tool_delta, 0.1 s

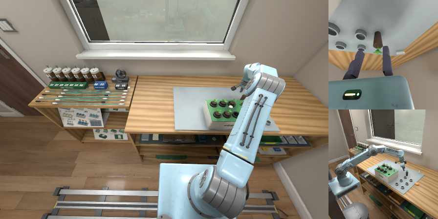R 578 588 652, 23 96 13, -49 0 87, 46. Base. Camera 697, 0 78 63, 100 0 0

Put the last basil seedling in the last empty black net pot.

R497500504 B500500500
